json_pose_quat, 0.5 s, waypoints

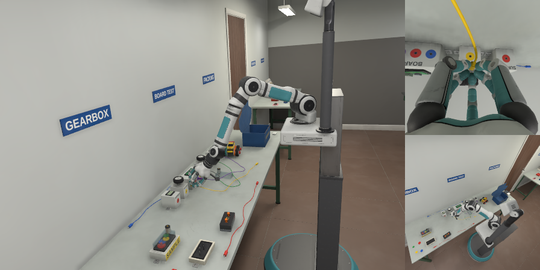R 654 337 96, 63 9 -78, 54 67 51, 12, tips 0 -18 146, 17 -1 146, 6 9 144, -8 10 144, -13 -5 144. Base. Camera -27 1761 843, 37 -89 -28, -93 -36 -8
{"arm": {"position": [0.654, 0.337, 0.096], "rotation": [0.288, 0.369, 0.867, 0.172], "gripper": 0.012, "thumb": [0.000, -0.018, 0.146], "index": [0.017, -0.001, 0.146], "middle": [0.006, 0.009, 0.144], "ring": [-0.008, 0.010, 0.144], "little": [-0.013, -0.005, 0.144]}, "base": [0.000, 0.000, 0.000]}

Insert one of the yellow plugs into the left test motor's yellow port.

{"arm": {"position": [0.671, 0.337, 0.052], "rotation": [0.275, 0.361, 0.874, 0.173], "gripper": 0.008, "thumb": [0.000, -0.016, 0.145], "index": [0.011, -0.004, 0.144], "middle": [0.006, 0.008, 0.143], "ring": [-0.006, 0.009, 0.143]}}
